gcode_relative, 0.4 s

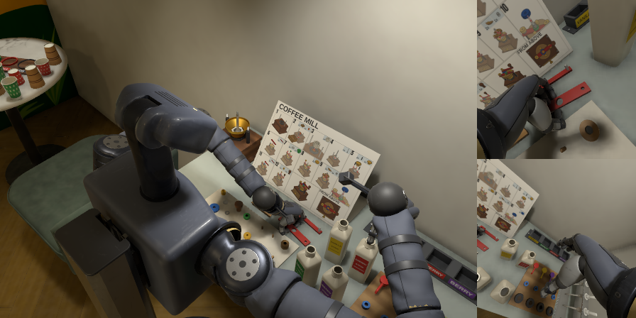R 439 -329 1140, 0 0 -100, 100 0 0, 96, tips 15 -12 123, 21 106 124, 4 106 125, -13 107 122, -28 104 102. L 485 -42 798, -7 -13 -99, -98 18 4, 15, tips 17 -25 107, 18 -65 108, 7 -43 74, -10 -40 66, -21 -39 59. Base. Camera -221 -497 1939, 51 51 -70, 70 -71 -1

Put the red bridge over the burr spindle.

T2 G91 G1 X0.0 Y0.0 Z0.0 A0.0 B0.0 C0.0 S0.0
T2 M100 (thumb) 1.1 -7.7 -3.5
T2 M100 (index) 1.4 8.4 -3.9
T2 M100 (middle) -0.2 0.1 -2.1
T2 M100 (ring) 0.0 0.0 -2.1
T2 M100 (little) -0.5 0.1 -1.5
